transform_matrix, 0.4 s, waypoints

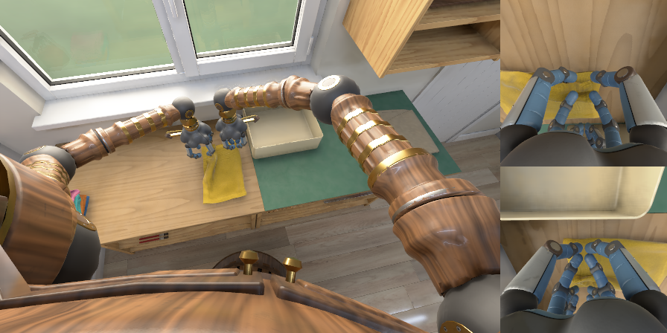R 674 173 901, 2 -7 -100, -91 42 -5, 13, tips 0 -16 179, 17 0 179, 0 16 179, -16 0 179. L 624 317 887, 2 -7 -100, 45 89 -5, 43, tips 0 32 179, 31 0 179, 0 -31 179, -30 0 179. Base. Camera 102 14 1777, 46 7 -88, 15 -99 0
right matrix: -0.424 -0.906 0.022 0.674 -0.904 0.421 -0.071 0.173 0.055 -0.049 -0.997 0.901; gripper: 0.013; thumb: 0.000 -0.016 0.179; index: 0.017 0.000 0.179; middle: 0.000 0.016 0.179; ring: -0.016 0.000 0.179
left matrix: -0.892 0.452 0.022 0.624 0.450 0.891 -0.066 0.317 -0.049 -0.049 -0.998 0.887; gripper: 0.043; thumb: 0.000 0.032 0.179; index: 0.031 0.000 0.179; middle: 0.000 -0.031 0.179; ring: -0.030 0.000 0.179
base: 0.000 0.000 0.000

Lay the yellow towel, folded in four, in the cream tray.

right matrix: -0.424 -0.906 0.014 0.659 -0.905 0.422 -0.058 0.171 0.046 -0.037 -0.998 0.916; gripper: 0.036; thumb: 0.000 -0.030 0.179; index: 0.030 0.000 0.179; middle: 0.000 0.029 0.179; ring: -0.029 0.000 0.179
left matrix: -0.891 0.452 0.025 0.613 0.450 0.890 -0.076 0.320 -0.056 -0.056 -0.997 0.907; gripper: 0.063; thumb: 0.000 0.042 0.179; index: 0.042 0.000 0.179; middle: 0.000 -0.042 0.179; ring: -0.042 0.000 0.179
base: 0.000 0.001 0.000
